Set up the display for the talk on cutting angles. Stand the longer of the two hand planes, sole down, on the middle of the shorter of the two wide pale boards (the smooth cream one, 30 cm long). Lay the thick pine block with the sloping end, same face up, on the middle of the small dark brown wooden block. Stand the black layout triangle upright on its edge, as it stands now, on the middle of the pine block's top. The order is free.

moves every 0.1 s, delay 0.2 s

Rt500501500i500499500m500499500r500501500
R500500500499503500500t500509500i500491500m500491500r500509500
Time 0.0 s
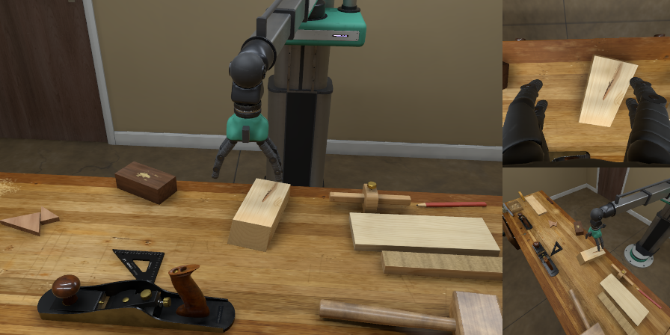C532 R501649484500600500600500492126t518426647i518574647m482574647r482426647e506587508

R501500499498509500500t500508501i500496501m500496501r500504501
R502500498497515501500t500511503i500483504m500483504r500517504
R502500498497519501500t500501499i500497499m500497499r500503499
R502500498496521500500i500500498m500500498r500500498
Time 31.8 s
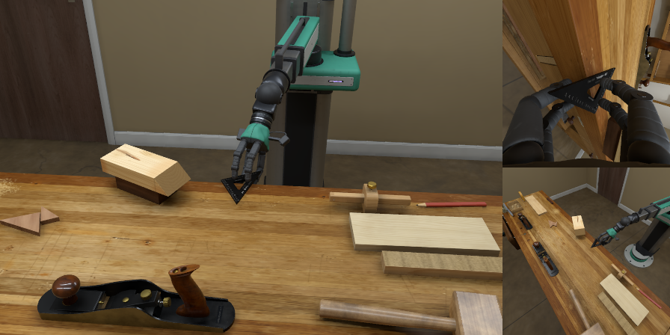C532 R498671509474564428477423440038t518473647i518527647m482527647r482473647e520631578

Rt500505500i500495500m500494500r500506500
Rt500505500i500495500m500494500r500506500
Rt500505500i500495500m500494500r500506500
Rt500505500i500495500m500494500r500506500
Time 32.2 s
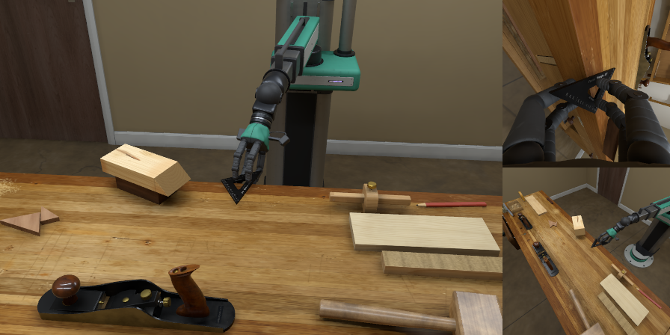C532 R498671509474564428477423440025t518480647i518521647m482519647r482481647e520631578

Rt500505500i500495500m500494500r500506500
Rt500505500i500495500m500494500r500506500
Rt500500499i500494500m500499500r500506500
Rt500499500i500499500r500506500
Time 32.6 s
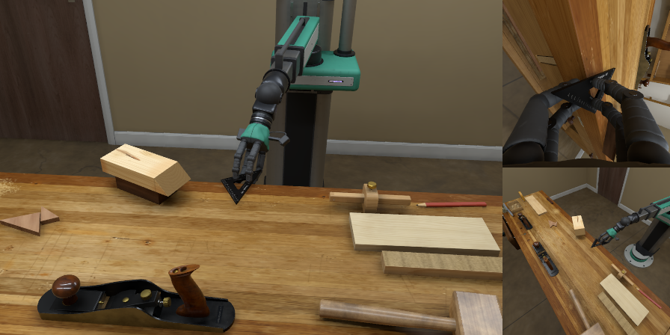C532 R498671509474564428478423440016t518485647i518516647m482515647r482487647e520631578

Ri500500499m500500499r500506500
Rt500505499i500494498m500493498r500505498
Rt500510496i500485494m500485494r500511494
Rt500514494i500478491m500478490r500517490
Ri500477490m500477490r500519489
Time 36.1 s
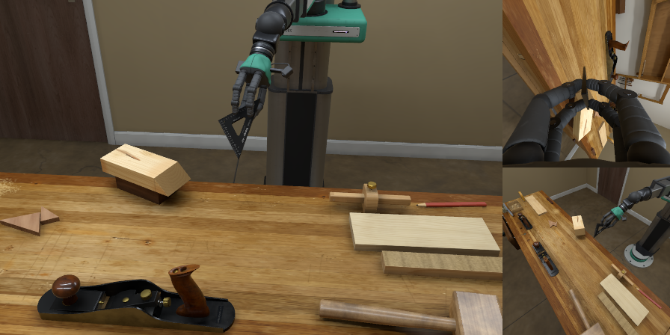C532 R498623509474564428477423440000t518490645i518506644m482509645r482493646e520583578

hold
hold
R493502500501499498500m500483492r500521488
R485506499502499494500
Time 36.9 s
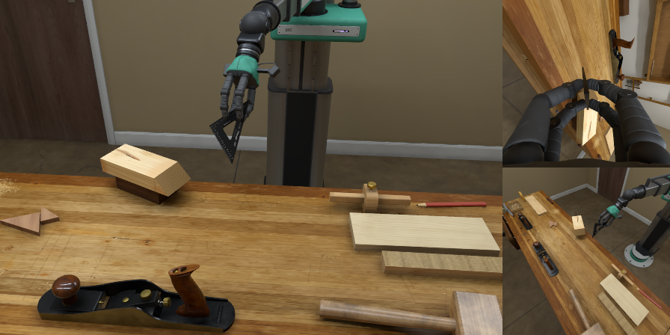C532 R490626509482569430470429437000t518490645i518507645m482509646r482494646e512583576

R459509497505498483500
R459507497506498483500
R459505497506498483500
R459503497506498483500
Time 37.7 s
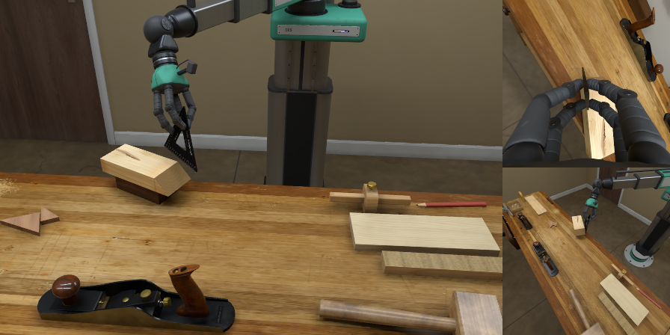C532 R454631506528578444445465424000t518491645i518507645m482509646r482494645e451583561

R459492497506499483500
R460490497505498483500
R464490497505498485500
R468490497505498487500i500492497
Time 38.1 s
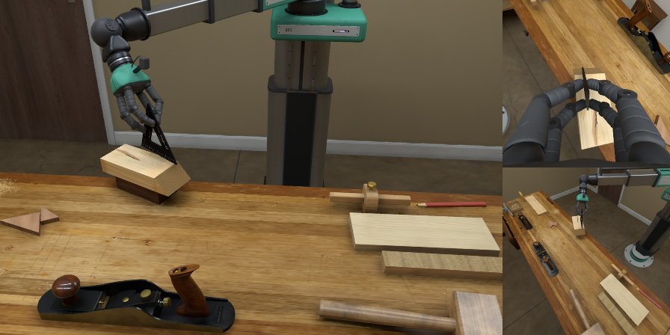C532 R437628505549573452441487420000t518491645i518507645m482509646r482494645e423583553

R477491498503499490500
R485494499502500494500
R494497500501500497500
R498499500r500521488
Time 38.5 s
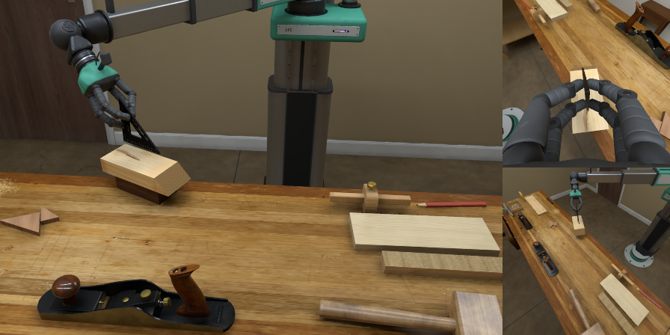C532 R427624504560567456441500419000t518491644i518507645m482509646r482494645e407583549

hold
hold
R500502500
R500509500e500509500
R500517500e500517499
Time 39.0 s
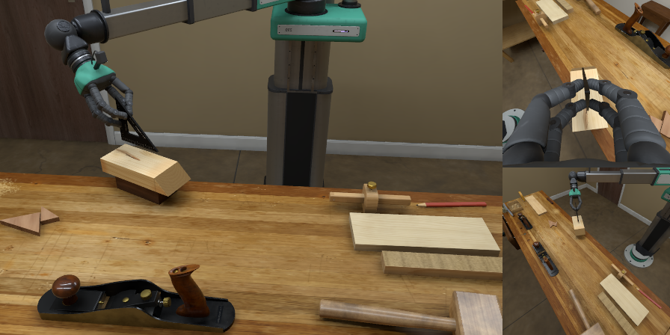C532 R426624504561567457441501419000t518491644i518507645m482509646r482494645e406583549

R500522500e500521499
R500522500e499522499
R500517500e499517499
Re499508499
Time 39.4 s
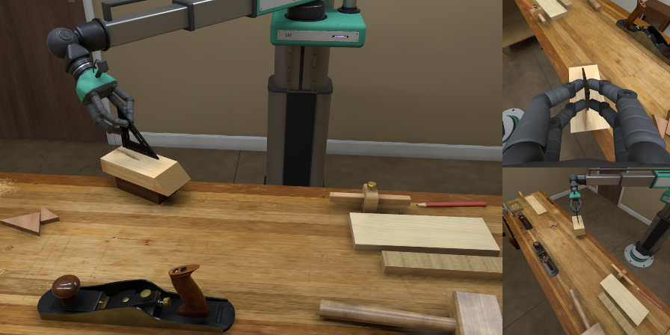C532 R426632504561567457441501419000t518491644i518507645m482509646r482494645e406592549

hold
Rt500507497
hold
hold
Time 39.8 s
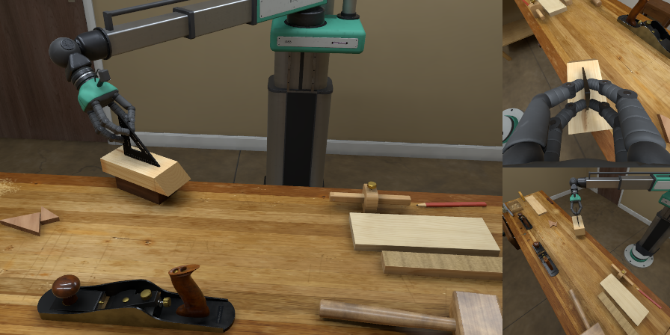C532 R426635504561566457441501419000t518491644i518507645m482509646r482494645e406594549

R500501500t500504498i500495498m500490496r500512494
Rt500501500i500499500m500499500r500501500
Rt500499500i500501500m500501500r500499500
Rt500497500i500503500m500502500r500498500
Rt500496500i500504500m500503500r500497500
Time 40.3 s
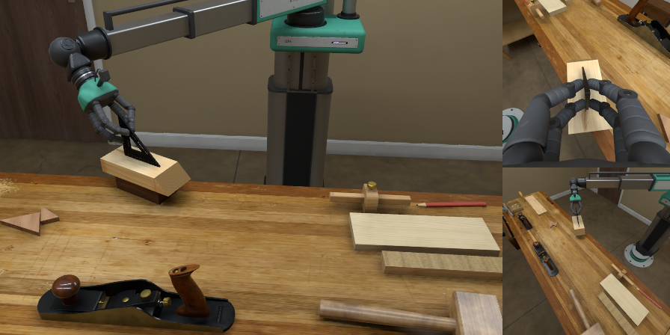C532 R426635504561567457441501419003t518490645i518509646m482511646r482492646e406594549

Rt500494500i500507500m500507500r500491500
Rt500495501i500507501r500491500
Rt500496501i500506501
Ri500504501r500496501
Rt500498501m500502500
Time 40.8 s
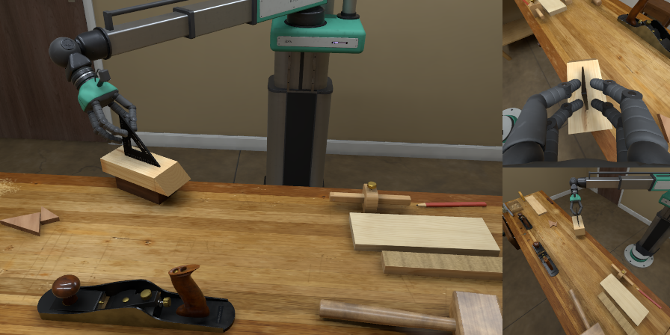C532 R426635504561567457441501419015t518484645i518515646m482516646r482485646e406594549

hold
hold
hold
hold
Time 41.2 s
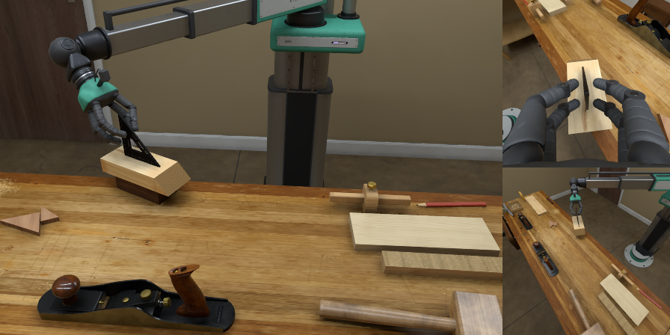C532 R426635504561567457441501419021t518481646i518518647m482519646r482481647e406594549

hold
R491500505t500492500i500508500m500507500r500492500
R482500511t500484500i500517500m500516500r500484500
R472500516t500477500i500524500m500523501r500477500
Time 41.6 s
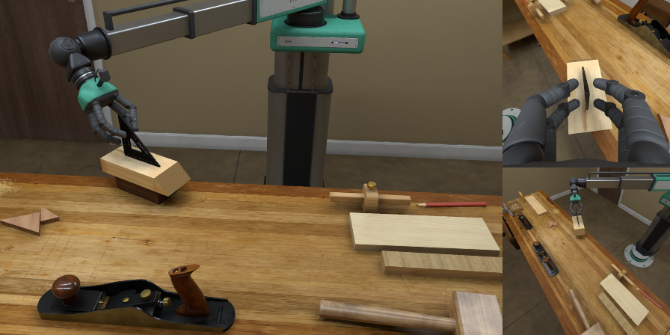C532 R426635504561567457441501419021t518481646i518518647m482519646r482481647e406594549

R466500516500501500500t500479500i500522500m500522500r500478500
R463501503500506500500t500487500
R464501486500511500500
R471502470500515501500
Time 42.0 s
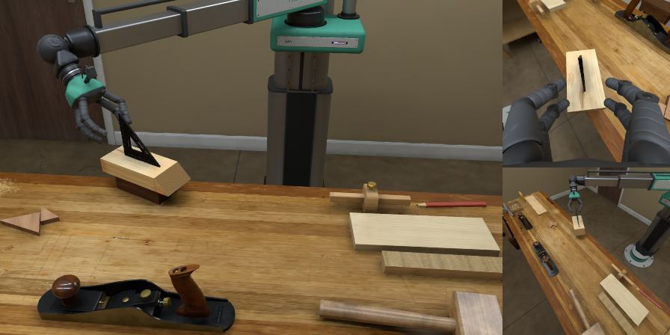C532 R415635510560567456440501420066t518459647i518540647m482540647r482460647e396594554

R477502461500518501500m500501500
R483501457500518501500
R487501456500518501500
R495501456500519501500
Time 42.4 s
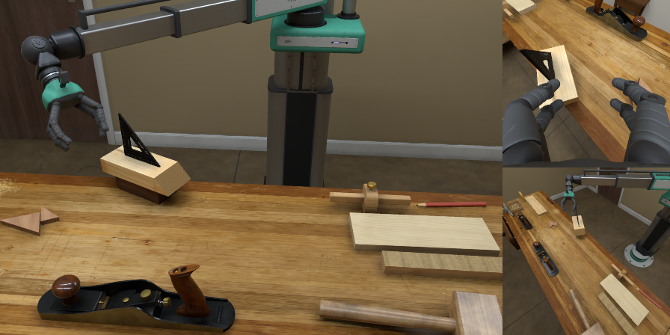C532 R401635498549567445425501434078t518453647i518547647m482547646r482453647e389594549

R504500456499519501500
R516499456499518501500
R526499457498517500500
R536498462498516500500
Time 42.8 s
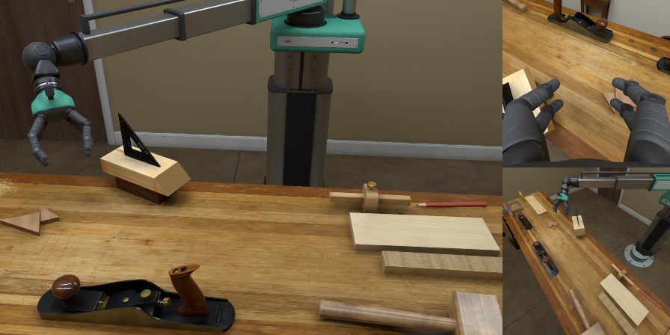C532 R399636476529568433408500460078t518453647i518547647m482547646r482453647e400594534

R541497466498514501500
R543497468499513501500
R543497468499512500500
R544497468498512500500
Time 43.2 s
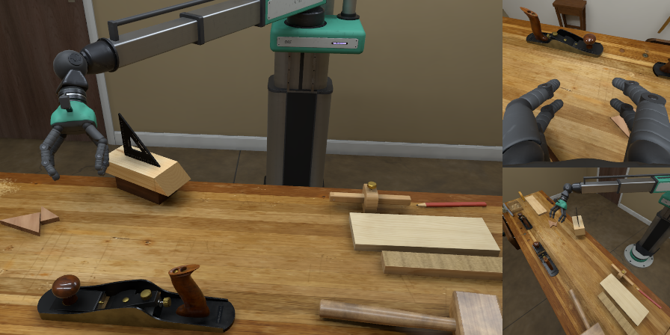C532 R414635459513566426402499482078t518453647i518547647m482547646r482453647e425594523

R544498469498512500500
R543498469498512500500
R543498468498513501500
R543498468498513501500
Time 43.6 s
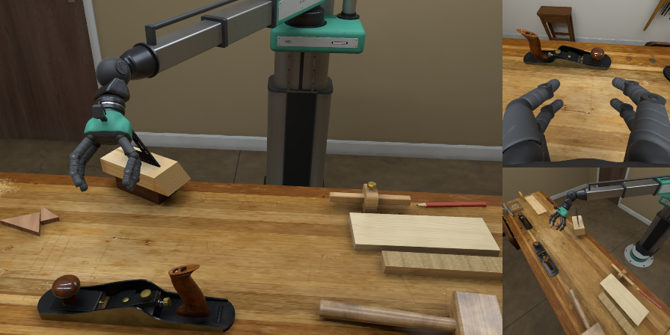C532 R431634447501565424400499498078t518453647i518547647m482547646r482453647e443594515

R543498468498512500500
R543497468499512500500
R543497468499512500500
R543497468498513500500
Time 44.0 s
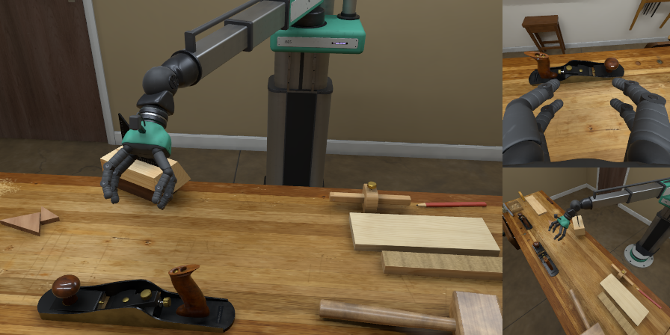C532 R450633433486563424402499517078t518453647i518547647m482547646r482453647e468594503

R542498468498513500500
R541498469498512500500
R537498473498510500500
R528499480499508500500
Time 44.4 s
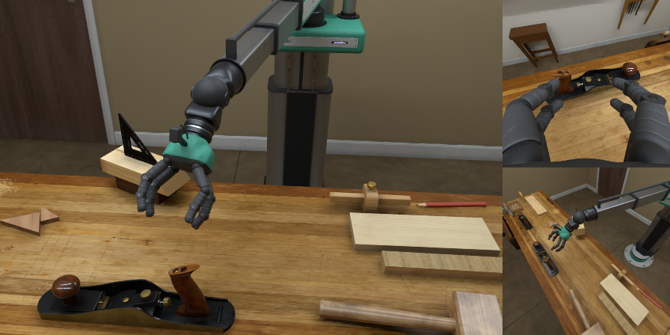C532 R469632419471562427407499536078t518453647i518547647m482547646r482453647e493594488

R518500487499506500500
R509500493
hold
hold
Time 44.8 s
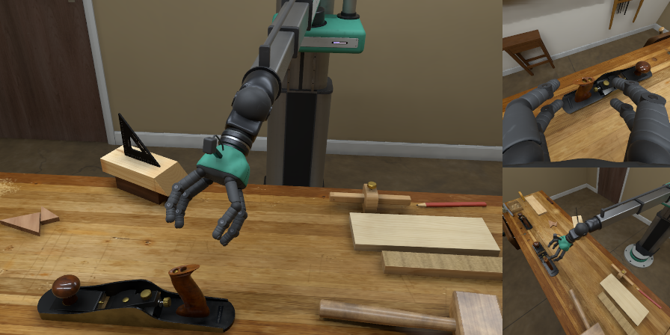C532 R482631409462560430412500548078t518453647i518547647m482547646r482453647e510594477

hold
R500500500
R500502500
R500507500e500507500
R500516500e500515499
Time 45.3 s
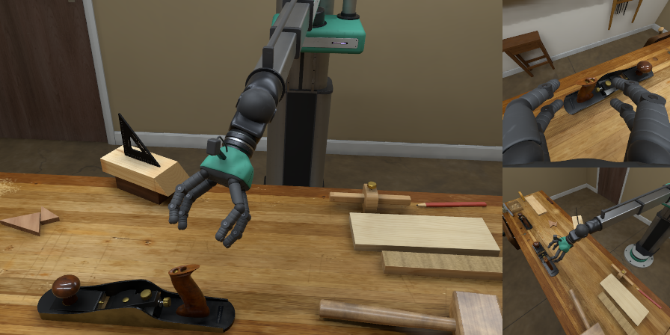C532 R482631409462560430412500548078t518453647i518547647m482547646r482453647e510594477

R500523500e500521499
R500528500e499523497
R500527500e499522497
R500526500e499522498
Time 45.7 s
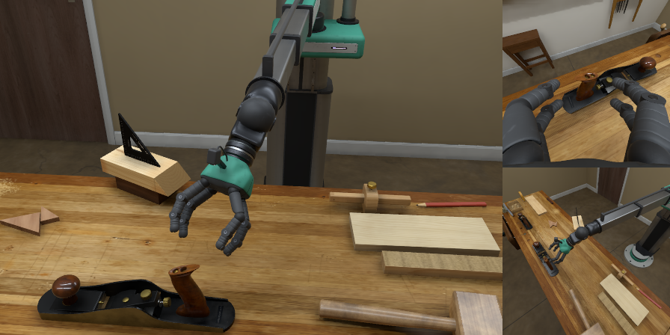C532 R482639409462561430412500548078t518453647i518547647m482547646r482453647e510603477

R500525500e500521499
R500524500e500522499
R500519500e501521501
R500511500e501514501
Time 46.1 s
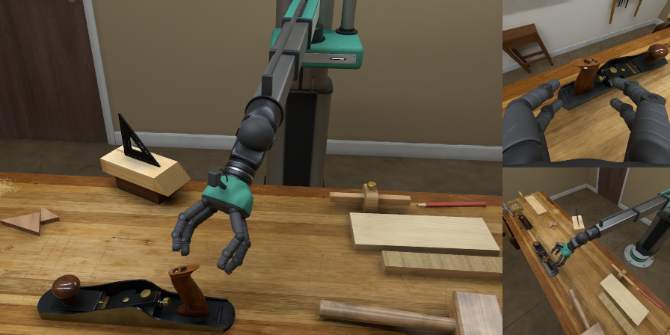C532 R482649409463561431412500548078t518453647i518547647m482547646r482453647e510613477

hold
hold
hold
hold
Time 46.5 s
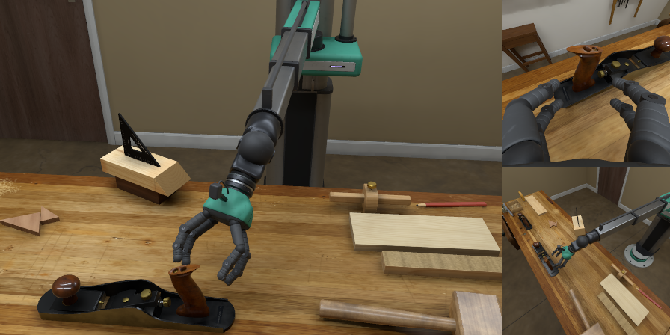C532 R482653409462560430412500548078t518453647i518547647m482547646r482453647e510616477

R495500491
R489500481
R485501473
R484500471
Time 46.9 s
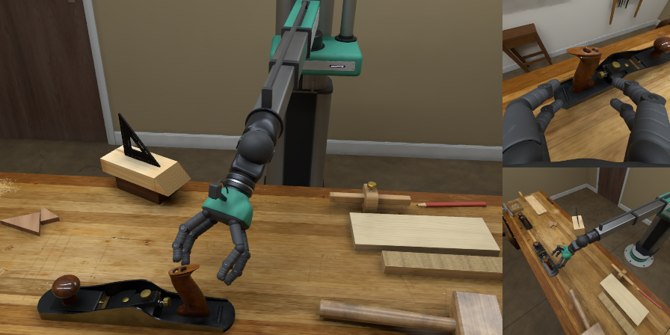C532 R480653407462560430412500548078t518453647i518547647m482547646r482453647e508616473

R486500475
R490500482
R495499491
hold
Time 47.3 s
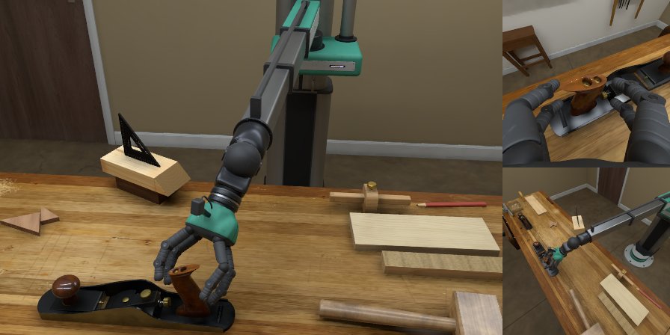C532 R474653396462560430412500548078t518453647i518547647m482547646r482453647e503616464

R500500500
hold
Rt500504500i500496500m500495500r500503500
Rt500512500i500488500m500488500r500511500
Rm500488500
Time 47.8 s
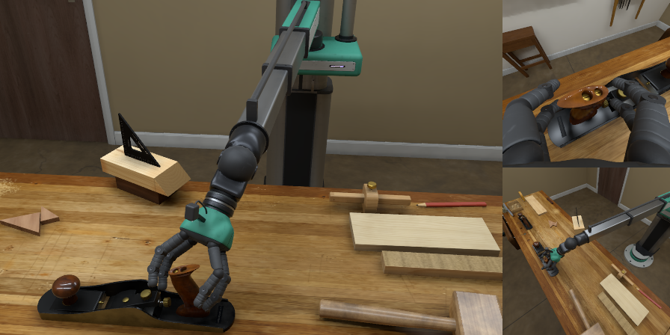C532 R473653394462560430412500548078t518453647i518547647m482547646r482453647e502616461

Rt500511500i500488500m500488500r500511500
Rt500512500i500488500m500488500r500512500
Rt500512500i500488500m500488500r500512500
Rt500512500i500487500m500488500r500513500
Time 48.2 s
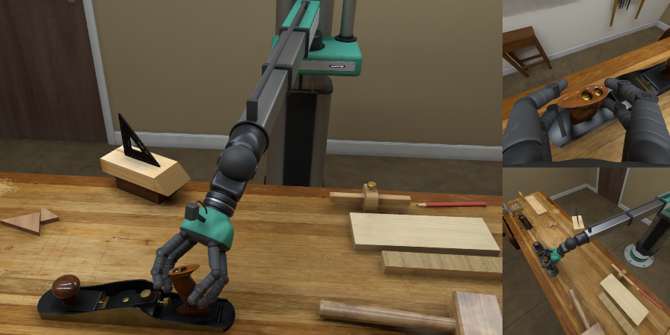C532 R473653394462560430412500548047t518469647i518532647m482532647r482467647e502616461

Rt500512500i500487500m500488500r500513499
Rt500501499i500498499m500498499r500504499
Rt500504498i500493497m500493497r500510496
Rt500511495i500483492m500482492r500521491
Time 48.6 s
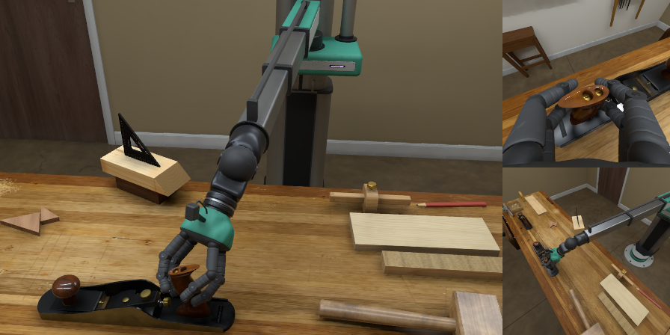C532 R473653394462560430412500548021t518482647i518519647m482520647r482477647e502616461

Rt500520491i500472486m500471486r500533484
Rt500517491i500476487m500470485r500533484
R503499502t500514494i500480490m500471485r500530485
Rt500508497i500489496m500486494r500511496
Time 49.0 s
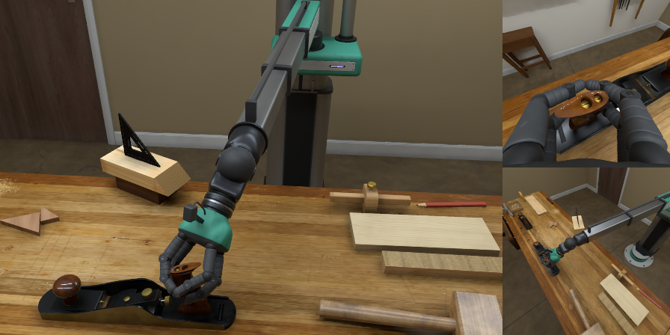C532 R472653393462560430412500548000t518493641i518504640m482509642r482493641e501616461

Rt500501501i500498501m500495499r500501501
Rt500491504i500511506m500508505r500488506
Rt500493503i500508504m500506503r500491504
Ri500506503m500503502r500495503
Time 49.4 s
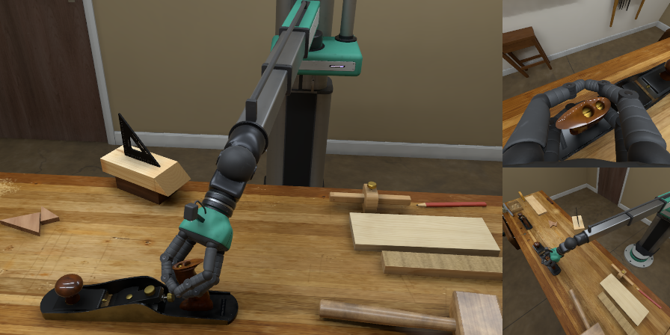C532 R473653394462560430412500548000t518492643i518505642m482508643r482496641e501616461

Rt500505498i500493497m500492496r500508497
Rt500512495i500484493m500483492r500516493
Ri500484493r500515493
Rt500494503i500510504m500506503r500490504
